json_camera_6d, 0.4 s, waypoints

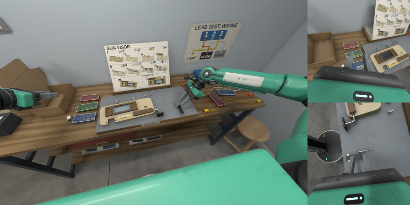R 179 -8 649, -47 66 58, -20 -72 66, 26. L -459 -37 467, 18 -19 97, 97 18 -15, 30. Base. Head -12 48. Camera 563, 0 -67 -74
{"right": {"position": [0.179, -0.008, 0.649], "rotation": [-0.857, -0.196, -0.476, -0.203, -0.722, 0.662], "gripper": 0.026}, "left": {"position": [-0.459, -0.037, 0.467], "rotation": [0.145, -0.965, -0.217, 0.973, 0.179, -0.147], "gripper": 0.030}, "base": [0.000, 0.000, 0.000], "head": [-0.205, 0.836]}

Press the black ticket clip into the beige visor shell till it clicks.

{"right": {"position": [0.190, -0.004, 0.655], "rotation": [-0.867, -0.188, -0.462, -0.200, -0.718, 0.667], "gripper": 0.026}, "left": {"position": [-0.460, -0.037, 0.468], "rotation": [0.146, -0.965, -0.218, 0.973, 0.180, -0.146], "gripper": 0.030}, "base": [0.000, 0.000, 0.000], "head": [-0.205, 0.836]}
